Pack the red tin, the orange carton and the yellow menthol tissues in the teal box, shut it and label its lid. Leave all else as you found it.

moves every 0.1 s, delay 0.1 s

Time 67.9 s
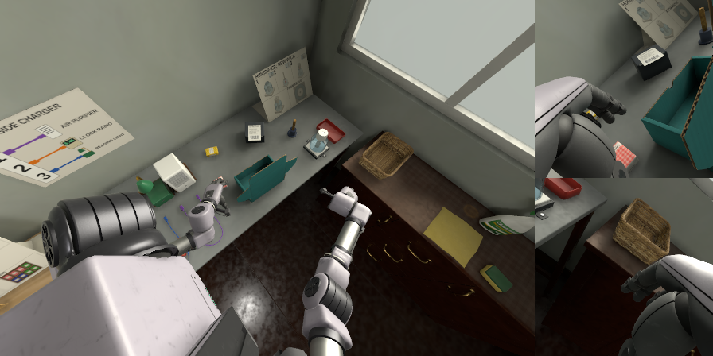C567 R583708312500600500577500564096t515488623i526605624m505606625r484606622l460602603e535632224 L450697314516597519510517402096t515512623i526395624m505394625r484394622l460398603e388630227

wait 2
Lr501511501l500502501
Lr504542494l505524507
Lr505562467l511553495
Lr503548448l512559467
Lr501520459l507536454
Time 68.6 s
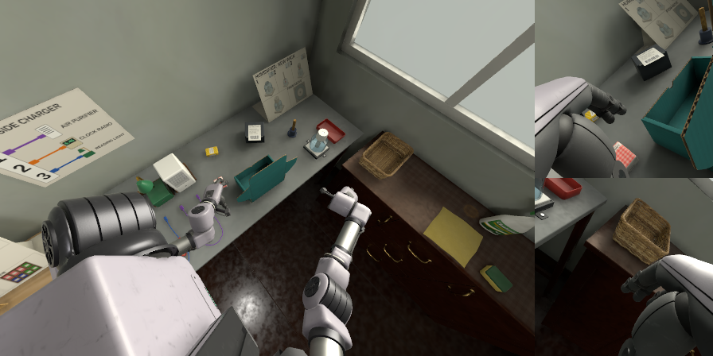C567 R583708312500600500577500564096t515488623i526605624m505606625r484606622l460602603e535632224 L450697314516597519510517402096t515512623i526395624m505394625r488440612l467428609e388630227

Lr500503481l501508467
Lr500501493l499498486
Lr500500495l500499494
hold
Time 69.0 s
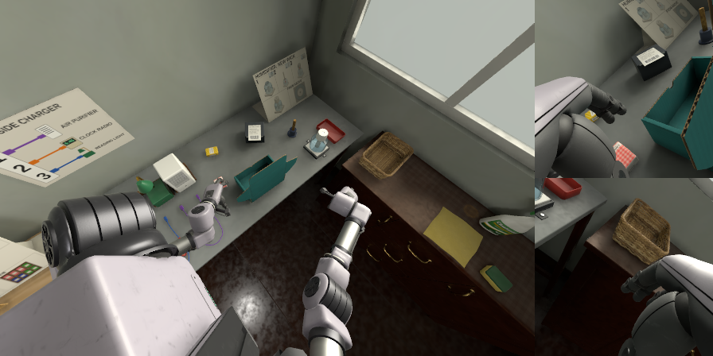C567 R583708312500600500577500564096t515488623i526605624m505606625r484606622l460602603e535632224 L450697314516597519510517402096t515512623i526395624m505394625r489461569l473462563e388630227

Rr501490501l500498501
Rr504458494l505476507
Rr505437467l511447495
Rr503451447l512441467
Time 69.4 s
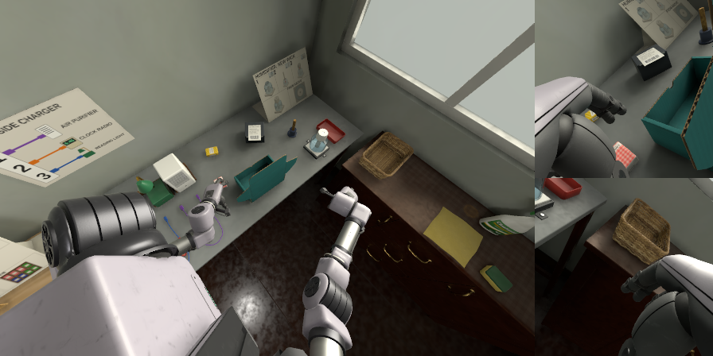C567 R583708312500600500577500564096t515488623i526605624m505606625r486588622l462594607e535632224 L450697314516597519510517402096t515512623i526395624m505394625r489460566l473462560e388630227

Rr501480455l507464454
Rl501492467
Rr500501493l499502486
Rl500501494
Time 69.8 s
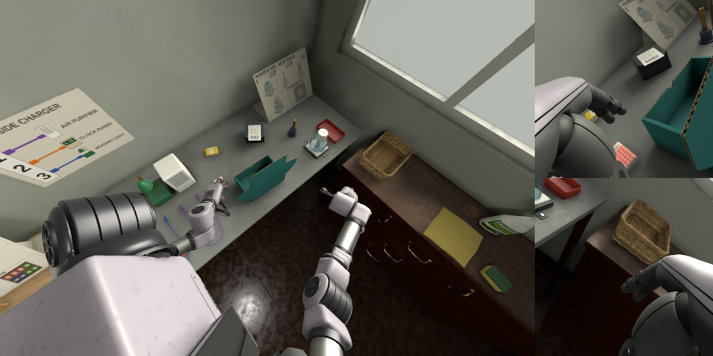C567 R584708312500600500577500564096t515488623i526605624m505606625r489540568l473537565e535632224 L450697314516597519510517402096t515512623i526395624m505394625r489460566l473463560e388630227

R501500500r500500499
R505500498501501498500
R512500495502504495500
R518501490504506493500
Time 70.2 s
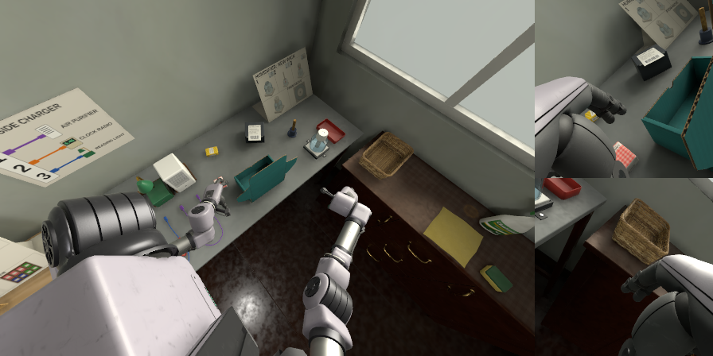C567 R584708312501600501577499563096t515488623i526605624m505606625r489540566l473538560e535632224 L450697314516597519510517402096t515512623i526395624m505394625r489460566l473463560e388630227

R525499487506507490500
R532498482508508487500
R536494479510509484500
R539490474513509481500
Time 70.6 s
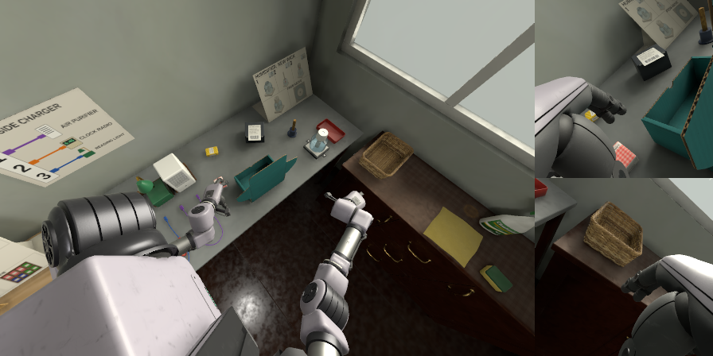C567 R595707307515599508582483555096t515488623i526605624m505606625r489540566l473537560e533636219 L450697314516597519510517402096t515512623i526395624m505394625r489460566l473463560e388630227

R538484471514507479500
R536479468515504478500
R532472465517501477500
R525467463517497478500
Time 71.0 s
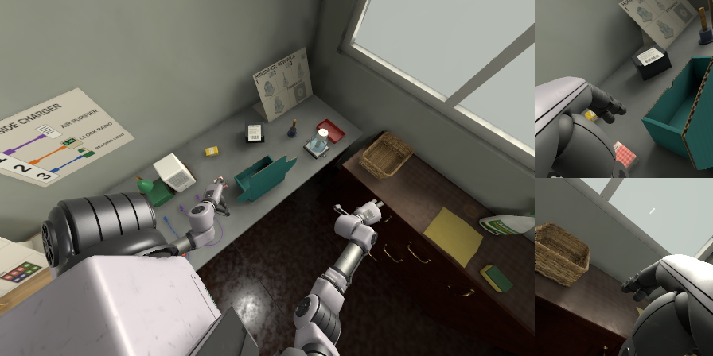C567 R612701296543587524577451540096t515488623i526605624m505606625r489540566l473537560e529644209 L450697314516597519510517402096t515512623i526395624m505394625r489460566l473463560e388630227

R516461463516492479500
R508458463514487481500
R497457463511483484500e484514458
R488459464507480487500e483510458
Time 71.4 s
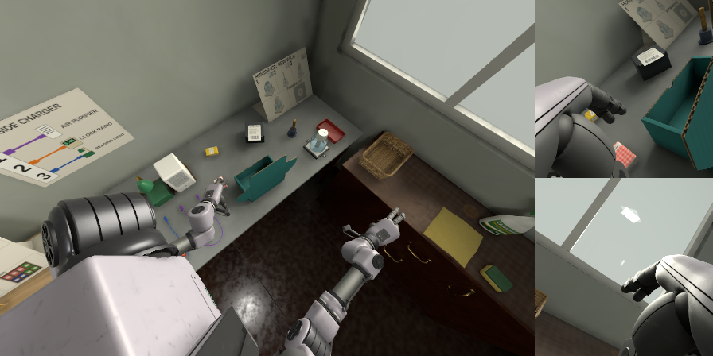C567 R620685282561564547555423533096t515488623i526605624m505606625r489540566l473537560e524651193 L450697314516597519510517402096t515512623i526395624m505394625r489460566l473463560e388630227

R479462465503478492500
R474467464498478497500
R472474464494481501500
R471480463490484504500
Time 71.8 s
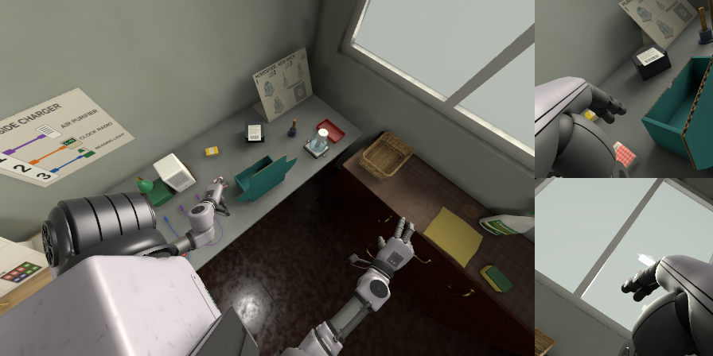C567 R612670268551555567534416542096t515488623i526605624m505606625r489540566l473537560e517654176 L450697314516597519510517402096t515512623i526395624m505394625r489460566l473463560e388630227

R471484460487488507500
R474486459485493508500
R477486458485497509500
R480486459486501509500
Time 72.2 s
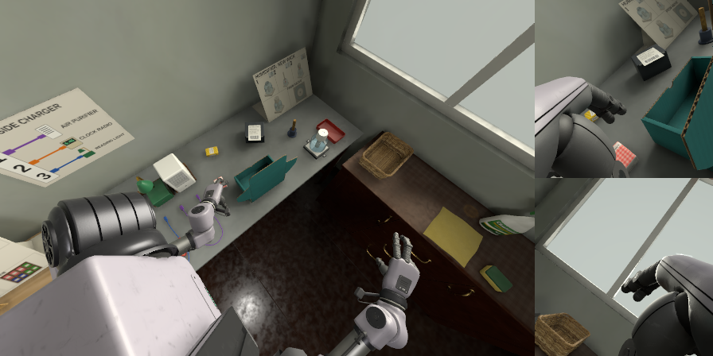C567 R600663252534570563532428562096t515488623i526605624m505606625r489540566l473537560e512653159 L450697314516597519510517402096t515512623i526395624m505394625r489460566l473463560e388630227

R483485460486505509500
R485485463488507508500
R488485467490508506500
R490485471492508505500
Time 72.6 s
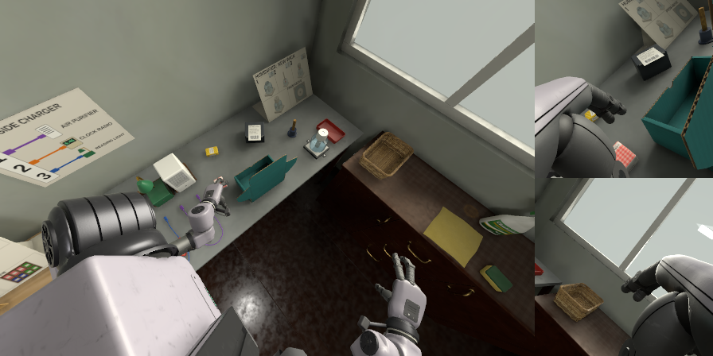C567 R592658235527584547543446572096t515488623i526605624m505606625r489540566l473537560e508651146 L450697314516597519510517402096t515512623i526395624m505394625r489460566l473463560e388630227

R493487477494508503500
R495489482496507502500
R496492487497505502500
R498496493
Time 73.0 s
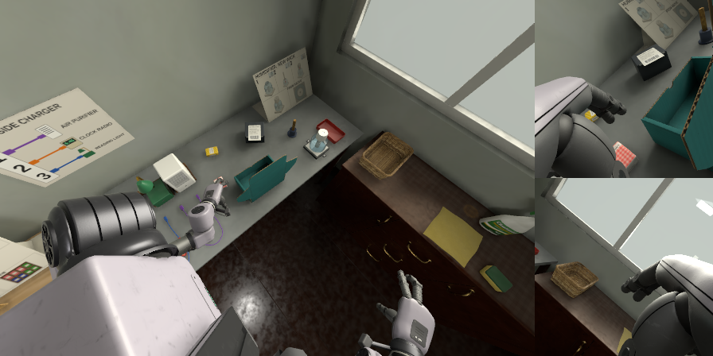C567 R589652224527589536554455571096t515488623i526605624m505606625r489540566l473537560e506648139 L450697314516597519510517402096t515512623i526395624m505394625r489460566l473463560e388630227

hold
hold
hold
R500496500e499498502 L500497500e500497500
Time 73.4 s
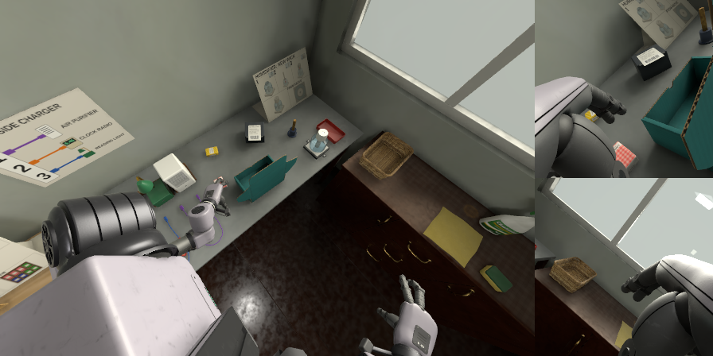C567 R588651222527590534556456571096t515488623i526605624m505606625r489540566l473537560e506647138 L450697314516597519510517402096t515512623i526395624m505394625r489460566l473463560e388630227

R500489500e499490501 L500489500e500490500
R500481500e499482501 L500481500e500482500
R500476500e500478500 L500476500e500477500
R500476500e500478500 L500476500e500477500
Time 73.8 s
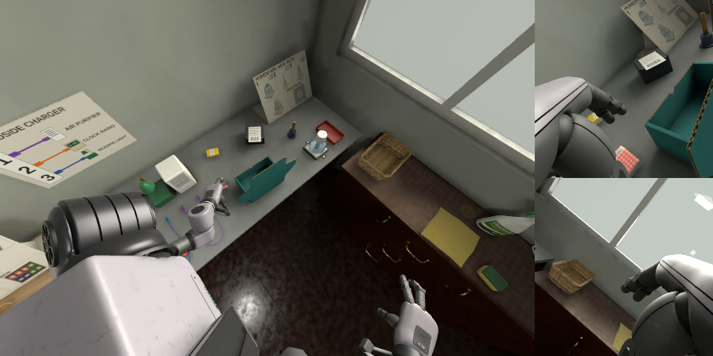C567 R591650224527590534555456571096t515488623i526605624m505606625r489540566l473537560e509648139 L452696315516597519511517402096t515512623i526395624m505394625r489460566l473463560e391630228

R500480500e499478501 L500480500e500479500
R500487500e498484501 L500487500e501485501
hold
L500500500
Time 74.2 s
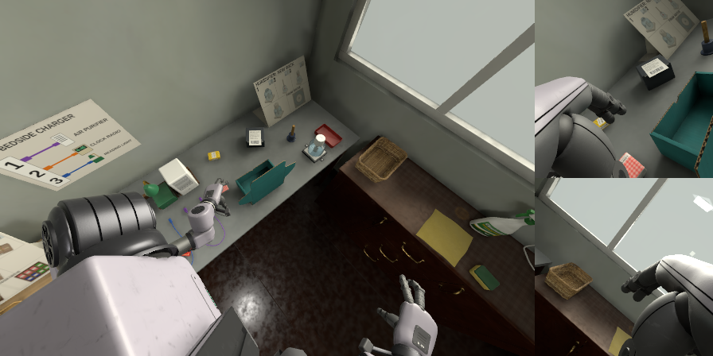C566 R590652217527590534556456571096t515488623i526605624m505606625r489540566l473537560e507649134 L451698309516597519510517402096t515512623i526395624m505394625r489460566l473463560e390632223

hold
hold
R500500500
R498511497498497499500t500503501i500497501m500496500 L503492505501504500500
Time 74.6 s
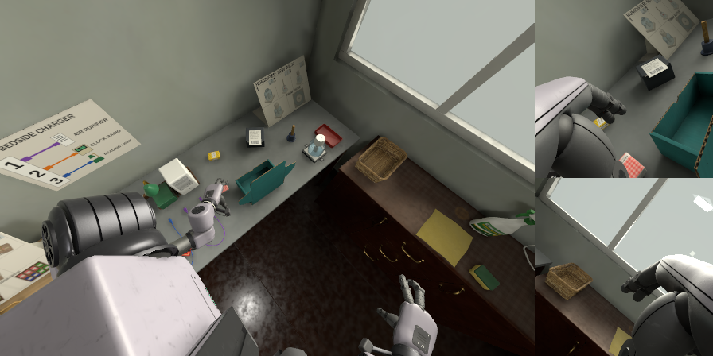C567 R590653217527590534556456571096t515488623i526605624m505606625r489540566l473537560e507649133 L451699309516597519510517402096t515512623i526395624m505394625r489460566l473463560e390632223

R493530493494491496500t500507501i499493501m500493500 L509478515504510499500
R488544490492487494500t500509501i499491501m500491500 L513468522506515499500
R486549489491485494500i499494500m500495500 L516465523506517499500
R486550488490485494500t500505500i500496500m500495500 L520465520505518499500
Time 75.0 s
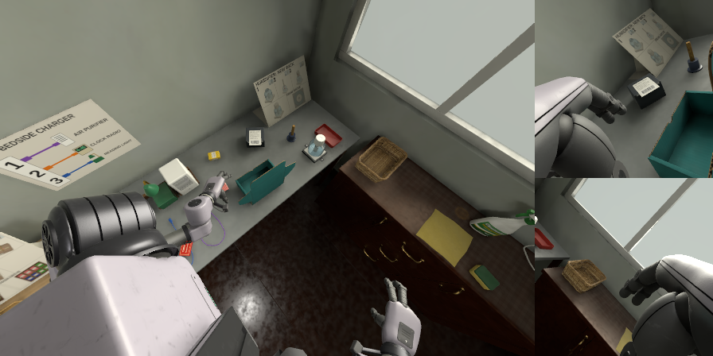C567 R586666214528591530543460581086t515496624i525597626m505598625r489540566l473537560e505646128 L456689316520596522495523403096t515512623i526395624m505394625r489460566l473463560e384630230

R487548489491485494500t500504500i500496500m500495500 L521467516504517499500
R487549489491485494500t500510501i500496500m500495500r500500499l500500499 L523468514504518500500
R487550488490484493500t500502500i500501500m500499500r500500501l500501500 L526469513503518501500
R487548489490485493500i500500499m500499500r500500501l500500501 L530472513503518502500
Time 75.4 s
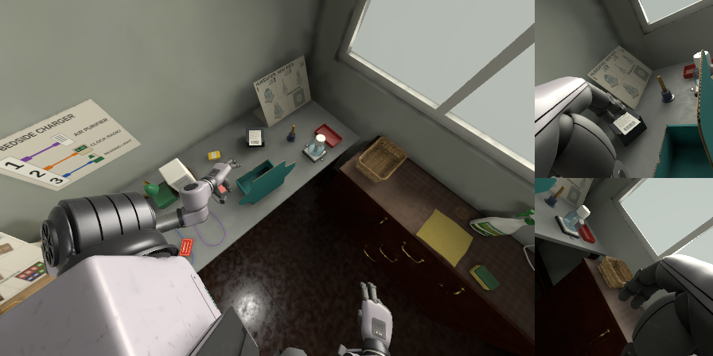C567 R581686209531592524521469593074t515504625i525592626m505593625r489540565l473538559e502643123 L465676322526594521471528409096t515512623i526395624m505394625r489460566l473463560e376625247

R487548489490485494500l500500501 L535473514504518503500
R486549488490485494500i500499500 L539476512505517503500
R488548488490485494500 L540479508506517502500
R487548488490484494500 L538483503506517501500
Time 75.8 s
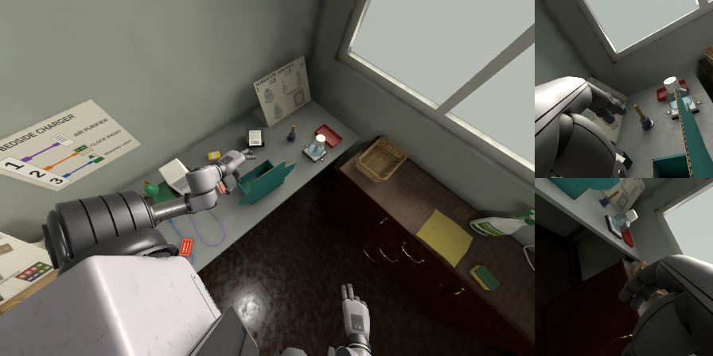C566 R575707204535592518498482598076t515502624i525592625m505592625r489540567l473538560e500644125 L480665328528594520448532421096t515512623i526395624m505394625r489460566l473463560e380630260

R486549489491484494500 L535487499507517500500
R489539491492488496500 L534492494507517499500
R495519495496494498500 L531498489507517499500
L531505486507517499500
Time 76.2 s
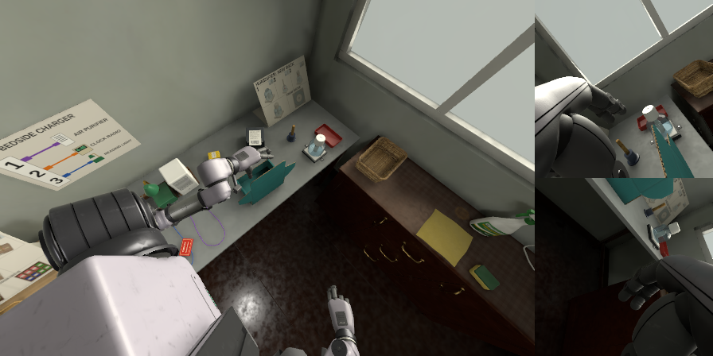C567 R571724200539591514478494597076t515502624i525592625m505592625r489540567l473538560e499646130 L494660327532592521431539439096t515512623i526395624m505394625r489460566l473463560e394641258

L529512481506517498500
L522512483504514498500
L511507491
L502502498500502500500
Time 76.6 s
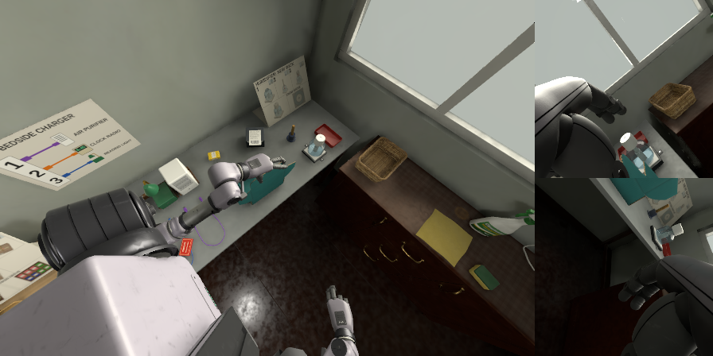C567 R571724200539591514477495597076t515502624i525592625m505592625r489540567l473538560e499646130 L505664320539590521421544458096t515512623i526395624m505394625r489460566l473463560e406648250

hold
L499501500
B496498505
B485492520
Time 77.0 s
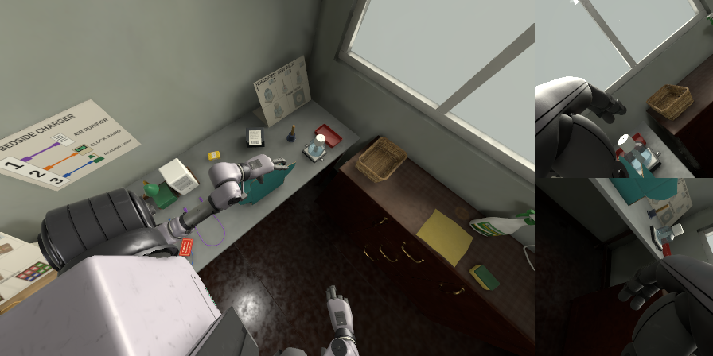C567 R571724200539591514477494597076t515502624i525592625m505592625r489540567l473538560e499646130 L505664320539590521420544459096t515512623i526395624m505394625r489460566l473463560e407648250

B472483538
B463477550
B462476551
B469481541
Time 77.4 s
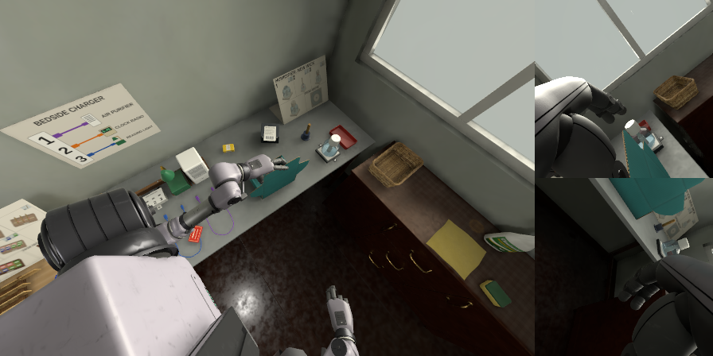C566 R569721202539591514477495597076t515502624i525592625m505592625r489540567l473538560e497643134 L503661322539590520421544458096t515512623i526395624m505394625r489460566l473463560e406645254

B484491522
B496500509
B499506509
B495511519
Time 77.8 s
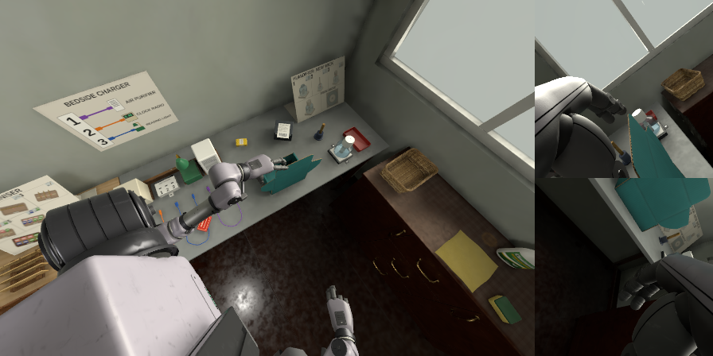C567 R566724204539591514479494598076t515502624i525592625m505592625r489540567l473538560e494646134 L502664324539590520420544460096t515512623i526395624m505394625r489460566l473463560e403648255

B491515529
B487519538
B484523547
B481528556
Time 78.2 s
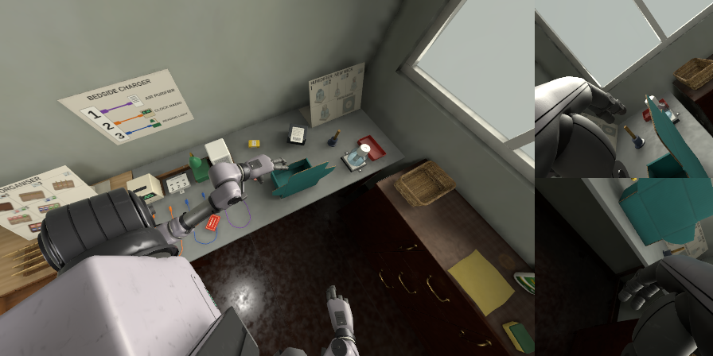C566 R569720210538591515475495597076t515502624i525592625m505592625r489540567l473538560e499642137 L500660328539590521422544456096t515512623i526395624m505394625r489460566l473463560e406644256

B479531561
B476534568
L499500500 B475535573
B473538579
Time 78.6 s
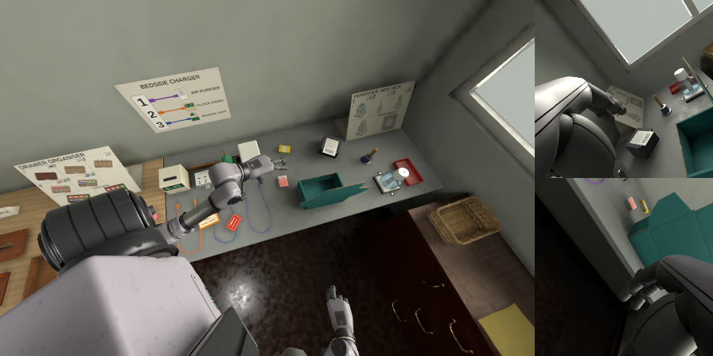C567 R567720212538591515475495597076t515502624i525592625m505592625r489540567l473538560e497642138 L499660330539590521421544457096t515512623i526395624m505394625r489460566l473463560e405644259

B472540581
B471541584
B469542587
B470542586
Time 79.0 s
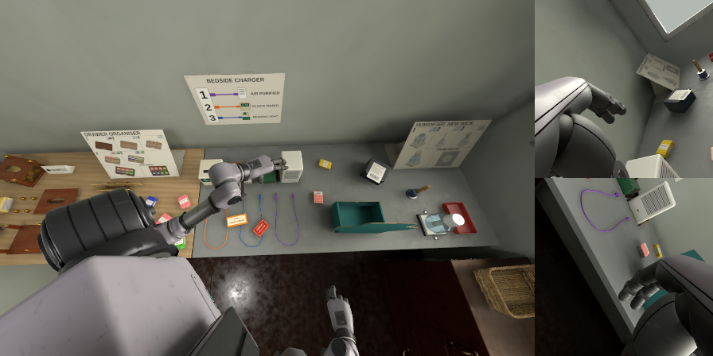C566 R569723212538591515474495596076t515502624i525592625m505592625r489540567l473538560e500645138 L499663330538590522422544456096t515512623i526395624m505394625r489460566l473463560e407647257

B470542585
B471540583
B471540582
B473537577
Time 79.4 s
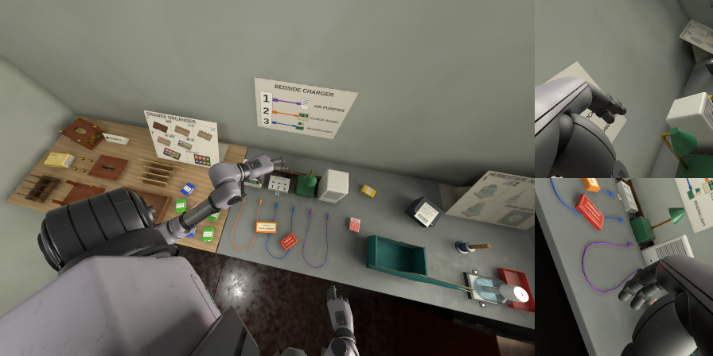C566 R566723212538591515474495597076t515502624i525592625m505592625r489540567l473538560e497646137 L497663329538590521422544456096t515512623i526395624m505394625r489460566l473463560e404647257

B475536573
B477533567
B480530561
B482527555
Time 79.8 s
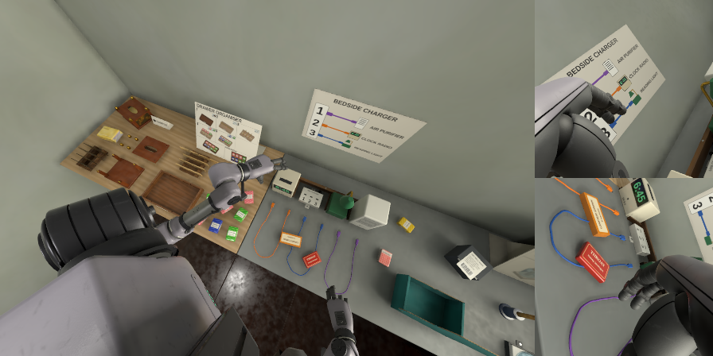C565 R564721213538591515475495597076t515502624i525592625m505592625r489540567l473538560e495643140 L496661331539590521421544457096t515512623i526395624m505394625r489460566l473463560e402645260

B485523547
B487520539
B490515530
B493510520
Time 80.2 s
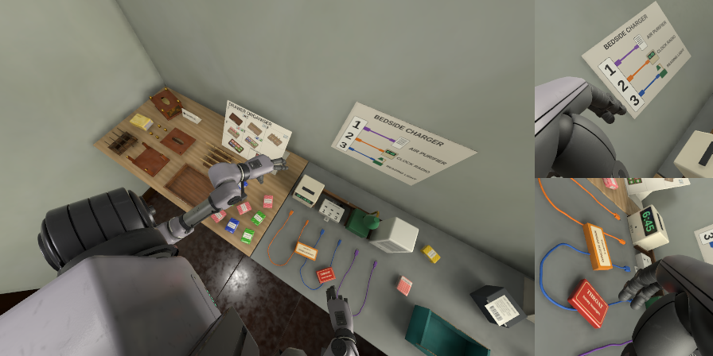C566 R572722206538591514476495597076t515502624i525592625m505592625r489540567l473538560e502644135 L505662325539590521421544458096t515512623i526395624m505394625r489460566l473463560e409646254

B497505511
hold
hold
hold
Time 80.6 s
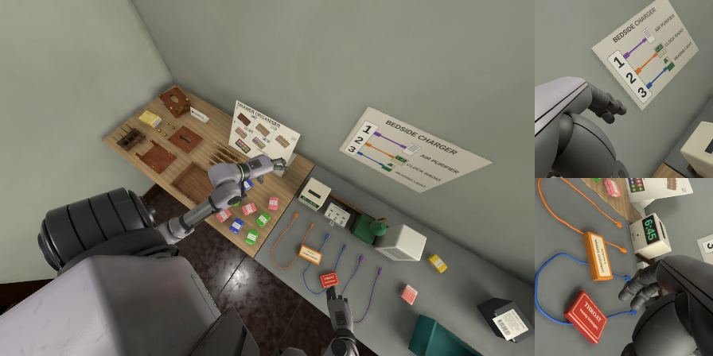C566 R568723209538591515475495597076t515502624i525592625m505592625r489540567l473538560e498645137 L500663327539590521421544457096t515512623i526395624m505394625r489460566l473463560e403647254

hold
hold
R502516514
R503531528500501500500
R504539539
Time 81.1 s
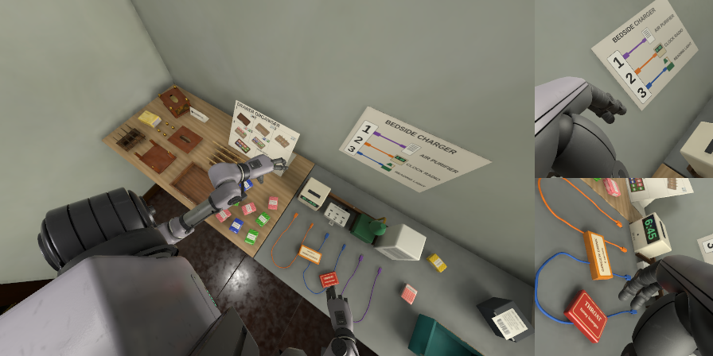C566 R568725210538591515475495597076t515501624i525592625m505592625r489540567l473538560e498647139 L500663326538590521421544457096t515512623i526395624m505394625r489460566l473463560e403647254

R504538535499501500500
R504535525
R504530516
R505527507
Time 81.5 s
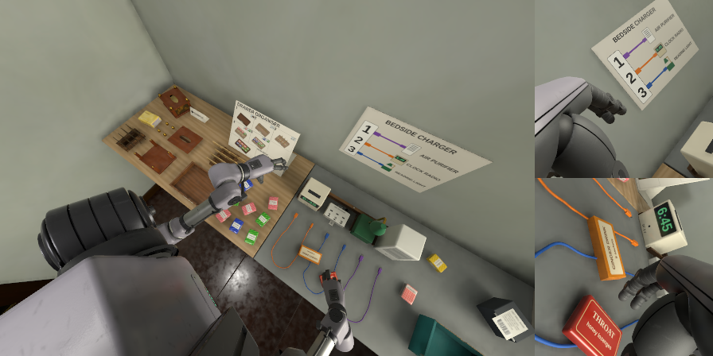C566 R570741224538591514476495597076t515501624i525592625m505592625r489540567l473538560e502653159 L500663327538590522421544457096t515512623i526395624m505394625r489460566l473463560e403648254

R505524504
R503515501
R501505500
hold
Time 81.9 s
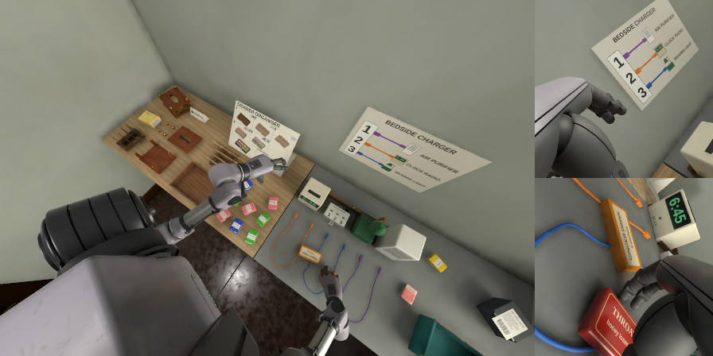C566 R572750226539591514477495597076t514501624i525592625m505592625r489540567l473538560e508654165 L500663327538590521421544457096t515512623i526395624m505394625r489460566l473463560e403648254

hold
R499501499
R499500499t501503500i500498500m500498500
Rt501506500i500495500m500495500
Rm500495500
Rt501506500i499495500m500495500
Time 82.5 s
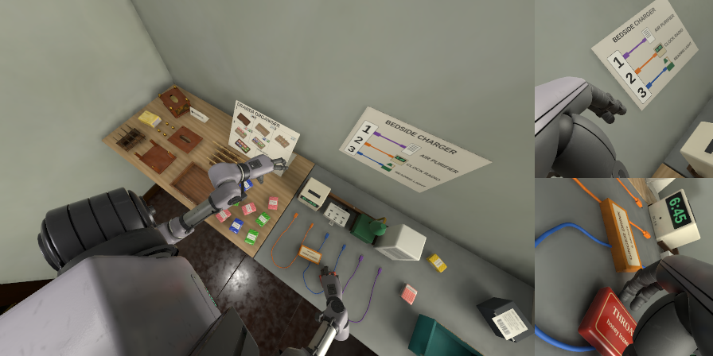C566 R572750226539591514477495597071t514504624i524590625m505589625r489540567l473538560e508654165 L500663327538590521421544457096t515512623i526395624m505394625r489460566l473463560e403648254

Rt501506500i499494500m500495500
Rt500506500m500495500
R500500499t500506500i499494500m500495500
Rt500505500i499495500m500495500
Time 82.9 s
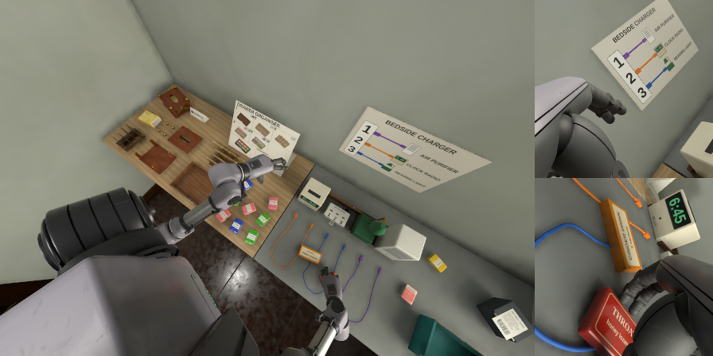C566 R572750226539591514477495597059t514510624i524585625m505583625r489540567l473538560e508654165 L500663327538590521421544457096t515512623i526395624m505394625r489460566l473463560e403648254

R500500499t501505500i499495500m500495500
Rt501500500i500495500m500499500
Ri500495500m500501500
Ri500495500
Rt500504500i500499500m500498499r500500499
Rt500513500i500496500m500493499r500500497l500500498
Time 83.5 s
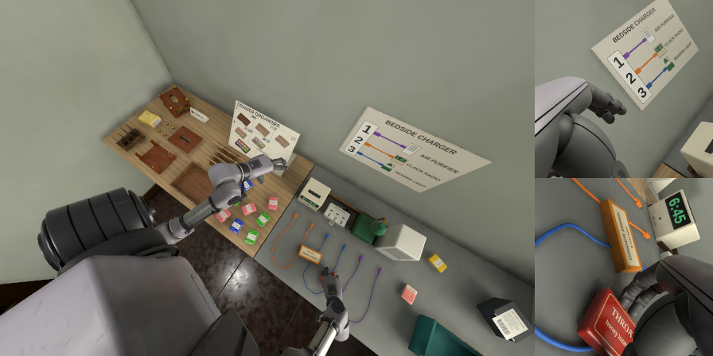C566 R572750226538591514477495597054t515511624i523579625m505581625r489540567l473538560e508654164 L500663327538590521421544457096t515512623i526395624m505394625r489460566l473463560e403648254

Rt501521498i499492499m500490498
Rt501522497i499489499m500489498r500500497l500500497
Rt502522496i499487498m500487497r500500497
Rr500500497l500500498
Rr500500497l500500498
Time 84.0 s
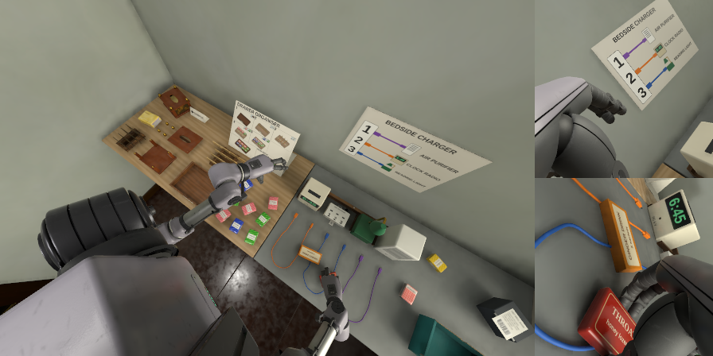C566 R572750226538591514477495597050t515514625i523579625m505579625r489540562l473538557e508654164 L500663327538590521421544457096t515512623i526395624m505394625r489460566l473463560e403648254

Rr500500497l500500498
hold
R500497500r500501498l500501498 L498502498500501500500t500498501i500501501m500502500
R500483500 L490513490503506502500t500495501i500505501m500505500
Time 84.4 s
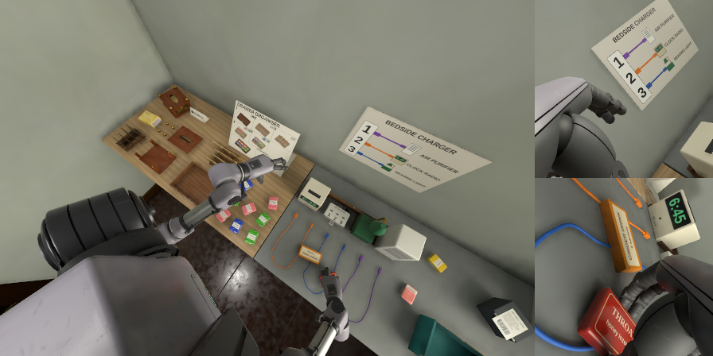C566 R572750226538591514477495597050t515514624i523579625m505579625r489540558l473538554e508654164 L500663327539590521421544457096t515512623i526395624m505394625r489460566l473463560e403648254

R500466500501501500500 L482525482506512505500t500492501i499508501m500508500
R501458499502503501500t502523496r500501499l500501498 L477532477507515506500t500493501i499508500m500510500
R505455500504506503500 L476533476507516505500t500494500i500505498m500505500
R508454500506510504500 L476533476507516505500t500495500i500503498m500505500
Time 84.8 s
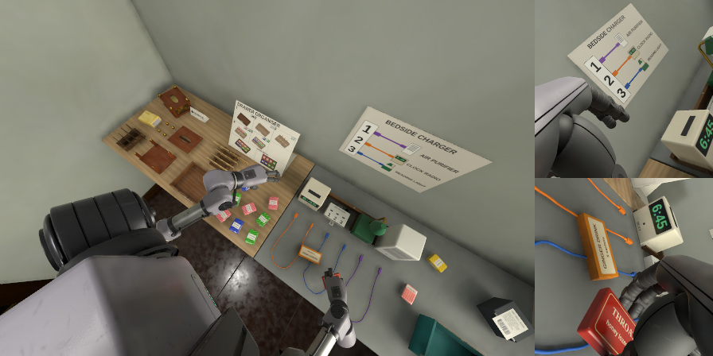C566 R572736226538591514479493598050t515514625i523578625m505579625r488542557l472539552e503653159 L493673319536591522413541474083t515504624i525407627m505404625r489460566l473463560e393642252

R510454500508512505500r500501499l500501499 L476533476507516506500t500496500i500498499
R510455499509513506500 L476532476506516506500t500499500i500501500m500501500
R511454500509514506500 L477532476506516506500t500499500i500501500m500501500
R510454499509514505500 L476532476507516506500i500501500
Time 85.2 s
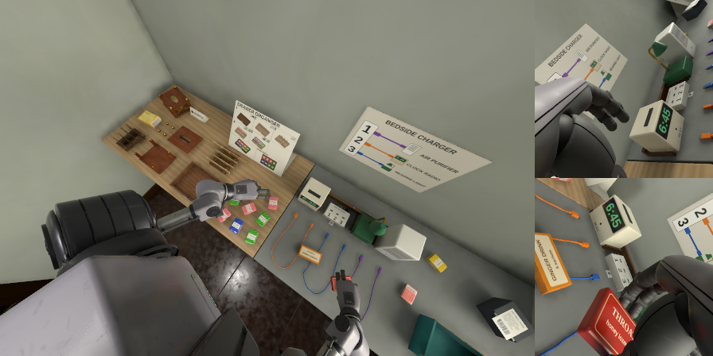C566 R576717226533593518497482598050t515514625i523578625m505579625r488543556l472540551e499651152 L483687309534591523406535499077t515499624i525408625m505407625r489460566l473463560e382634252

R511453499510515505500 L476533476507516506500
R511453499510514505500 L476533476507516506500
R511455500509514506500 L477532476507516506500
R511454500509514506500 L476532476506517506500
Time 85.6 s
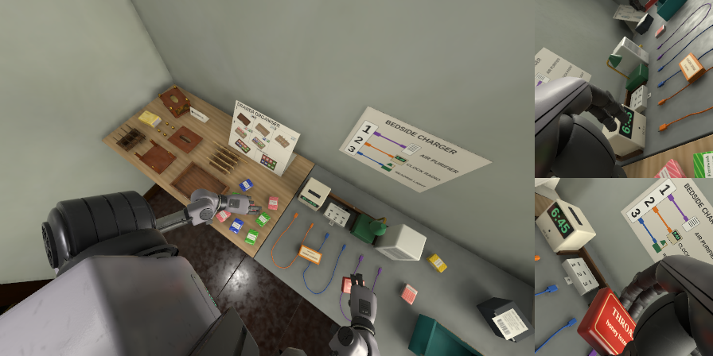C566 R580698226530592524519469593050t515514625i523578625m505579625r488543556l472540551e498649145 L473701299531591526406526523076t515499624i525408625m505407625r489460566l473463560e377629250

R510455499509514506500 L476533476506517506500
R509455499509514505500 L476533476507516506500
R510454499509514505500 L476533475507516506500
R511454500509514505500 L476532476507516506500
